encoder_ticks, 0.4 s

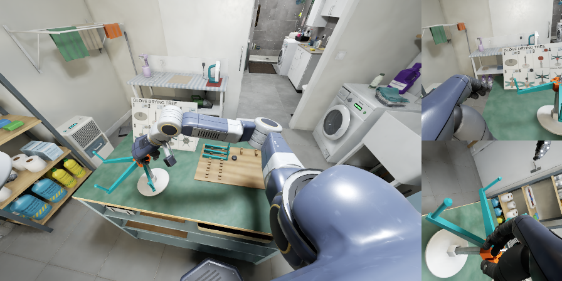R joints 30 79 -77 96 71 -64 -22, 527 -12 1099, 36 -9 -93, 20 98 -2, 14, tips 15 33 124, 25 62 126, 6 61 126, -10 40 63, -21 39 58. L joints 5 106 108 83 -56 -112 -87, 515 351 1168, 15 -58 -80, -92 21 -32, 96, tips 15 12 123, 21 -106 124, 4 -106 125, -13 -107 122, -28 -104 102. Torso joints 666. Base. Camera 106 -40 1532, 63 -36 -69, -50 -87 0
2392,2944,1176,3138,2857,1323,1798,14,15,33,124,25,62,126,6,61,126,-10,40,63,-21,39,58,2109,3254,3274,2992,1412,770,1061,96,15,12,123,21,-106,124,4,-106,125,-13,-107,122,-28,-104,102,666,0,0,2048

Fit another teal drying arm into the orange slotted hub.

2486,2950,1158,3223,2680,1235,2154,21,15,29,125,24,66,126,7,65,125,-10,40,65,-21,39,59,2109,3254,3275,2991,1413,771,1062,96,15,12,123,21,-106,124,4,-106,125,-13,-107,122,-28,-104,102,666,0,0,2048
